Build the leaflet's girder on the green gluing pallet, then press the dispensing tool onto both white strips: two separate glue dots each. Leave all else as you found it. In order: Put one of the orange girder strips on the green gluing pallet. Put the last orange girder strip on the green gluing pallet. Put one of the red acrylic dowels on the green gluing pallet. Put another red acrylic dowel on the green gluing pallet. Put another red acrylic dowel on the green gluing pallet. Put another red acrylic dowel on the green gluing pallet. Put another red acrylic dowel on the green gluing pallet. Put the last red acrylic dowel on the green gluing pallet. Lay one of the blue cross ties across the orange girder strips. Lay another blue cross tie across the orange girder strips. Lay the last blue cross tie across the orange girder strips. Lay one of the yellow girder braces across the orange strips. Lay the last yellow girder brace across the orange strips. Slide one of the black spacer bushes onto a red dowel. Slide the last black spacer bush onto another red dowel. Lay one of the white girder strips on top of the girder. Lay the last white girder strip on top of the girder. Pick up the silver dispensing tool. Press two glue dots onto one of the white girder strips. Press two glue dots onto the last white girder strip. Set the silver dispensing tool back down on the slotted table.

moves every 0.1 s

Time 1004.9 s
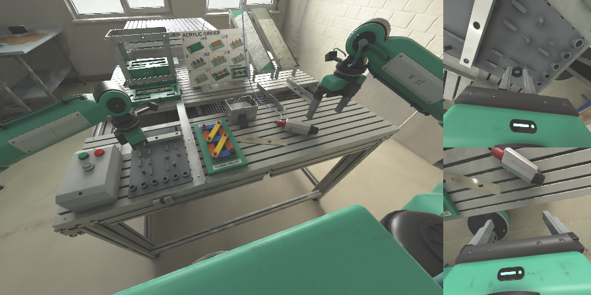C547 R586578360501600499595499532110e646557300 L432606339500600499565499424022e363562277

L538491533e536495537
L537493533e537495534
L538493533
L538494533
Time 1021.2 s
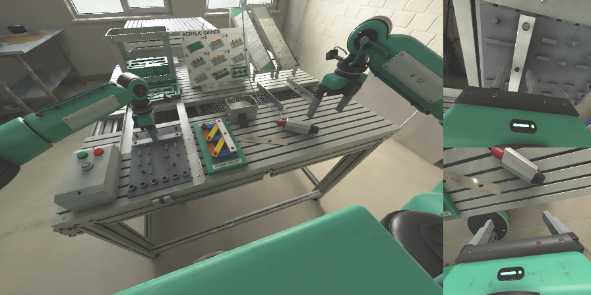C547 R586577360501600500595499532110e646557300 L429613366499600500532500405041e375562289

L500510499
L500506498
hold
hold
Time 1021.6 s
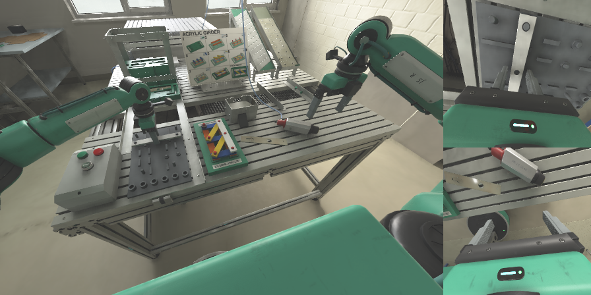C547 R586577360501600500595499532110e646557300 L429615365499600500532500405041e375563289

L499499499500500500460
hold
hold
hold
L500498499
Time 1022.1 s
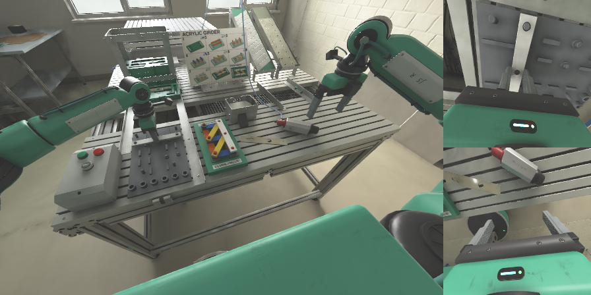C547 R586577360501600500595499532110e646557300 L429615366499600500532500405025e375563289

L500491499
L500484499500499500500
L502482498500495500500
L506483498500490500500
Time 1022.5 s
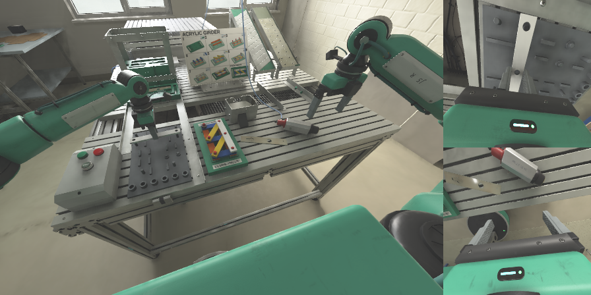C547 R586577360501600500595499532110e646557300 L430609365499600500537500407025e375561289

L513485498500486500500e508491507
Re499498501 L520487497500483500500
L523488497500482500500
L524490496500481500500
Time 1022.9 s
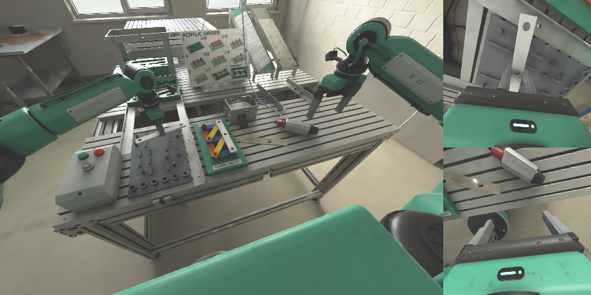C547 R586577360501600499595499532110e646557300 L438605365499600500559501419025e379558292

L524493496500481500500
L525493496500481500500
L525493496500481499500
L525494496500481499500
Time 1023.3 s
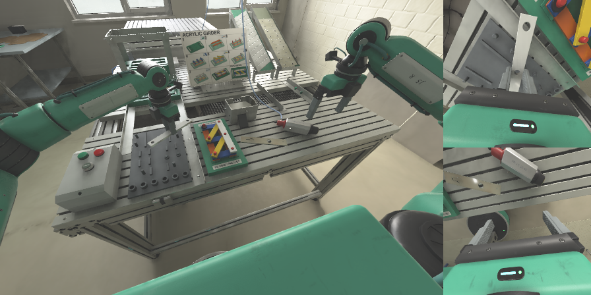C547 R586577360501600499595499532110e646557300 L448603364499600500578501437025e384557296

L525495496500481500500
L525495497500481500500
L525496497500482500500
L525496496500482500500
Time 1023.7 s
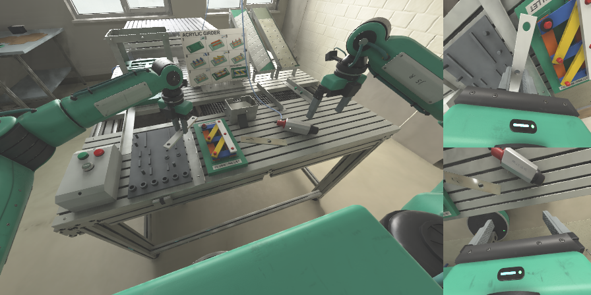C547 R586577360501600500595499532110e646557300 L460601363499600500593501464025e391557300

L525497496500481500500
L525497496500481499500
L525498497500481500500
L525498497500481500500
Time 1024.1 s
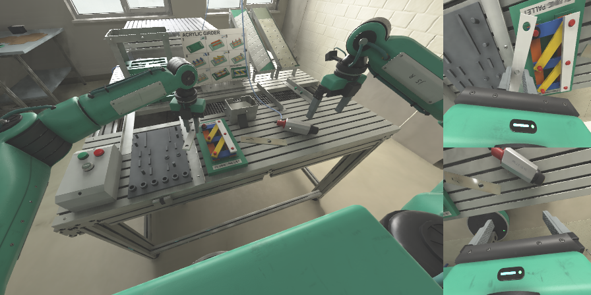C547 R586577360501600500595499532110e646557300 L472600362499600500600501492025e398557304

L525499496500481500500
L525500496500481500500
L524502496500482500500
L521504497500484500500e516500505
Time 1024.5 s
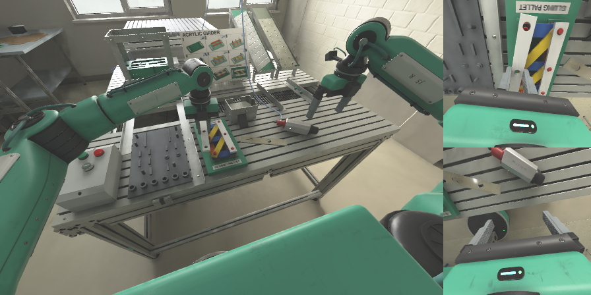C547 R586577360501600500595499532110e646557300 L482601361499600500598501520025e406557307

L514506497500488499500
L507506498500493499500
L502504499500497500500
L500501499500499500500
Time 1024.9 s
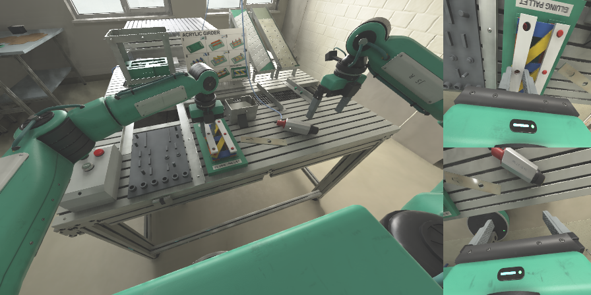C547 R586577360501600500595499532110e646557300 L485604361500600500596501529025e409558308

hold
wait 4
L500500498501499500500
L500501498501497501500
L499502498501497501500
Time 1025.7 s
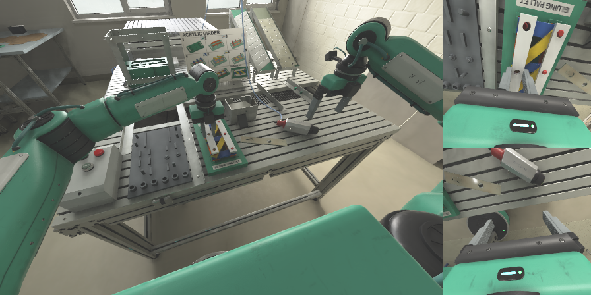C547 R586577360501600500595499532110e646557300 L485604361499600501595501531025e409558308

L499503499
L499504499
L500504499
L500504498
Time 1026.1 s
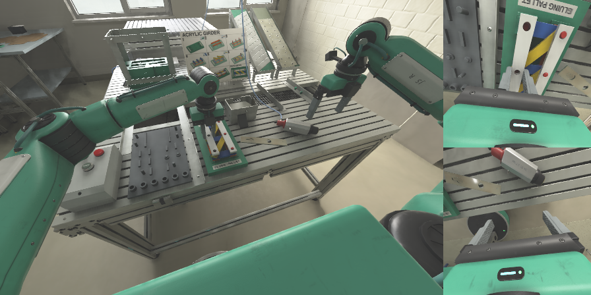C547 R586577360501600500595499532110e646557300 L485606361499600501595501532025e409559308

L500504498
L499503499
L499503499
L499503499
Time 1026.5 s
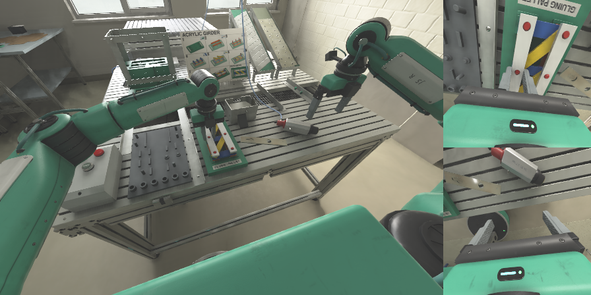C547 R586577360501600500595499532110e646557300 L485608361499600501595501532025e409561308

hold
hold
L499500499500499500500
R499498499499502501476 L499500499500499500512
R500496499498505501500
